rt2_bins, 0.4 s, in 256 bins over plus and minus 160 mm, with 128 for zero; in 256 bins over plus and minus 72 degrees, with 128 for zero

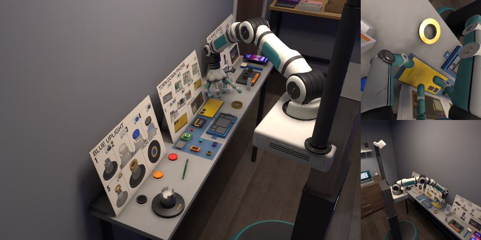R 572 -310 58, -30 14 -94, 15 98 10, 55, tips 0 -36 137, 113 -36 129, 21 29 137, -21 29 137, -113 -37 129. Base. Camera -221 1293 1166, 44 -68 -58, -84 -54 0

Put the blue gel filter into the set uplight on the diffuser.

0 130 119 117 128 127 128 166 128 128 128 128 128 128 128 128 128 128 128 128 128 128 128 128 128 128
